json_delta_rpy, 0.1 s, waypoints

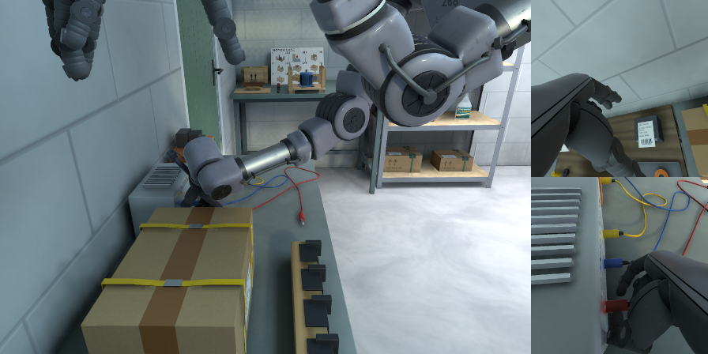R 525 -366 36, 51 -14 -85, -71 -63 -32, 11, tips 16 29 108, 23 65 109, 5 44 73, -11 40 65, -27 38 59. L 603 156 473, 0 0 -100, -100 0 0, 96, tips 15 12 123, 26 -105 124, 5 -106 125, -16 -106 122, -40 -102 103. Base. Camera 640 465 498, -34 -85 -40, -93 38 -2

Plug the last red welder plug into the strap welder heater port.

{"right": {"position": {"x": -4.6, "y": 1.9, "z": 10.0}, "rotation": {"roll": 0.0, "pitch": 0.3, "yaw": 0.0}, "thumb": {"thumb_x": 0.2, "thumb_y": 0.0, "thumb_z": 0.5}, "index": {"index_x": -0.3, "index_y": -1.1, "index_z": 0.1}, "middle": {"middle_x": 0.0, "middle_y": 0.1, "middle_z": 0.4}, "ring": {"ring_x": -0.2, "ring_y": 0.1, "ring_z": 1.1}, "little": {"little_x": 0.4, "little_y": 0.2, "little_z": -0.5}}, "left": {"position": {"x": 0.1, "y": 0.0, "z": 0.2}}, "base": {"forward": -0.2, "left": 0.1, "turn_left": 0.0}}
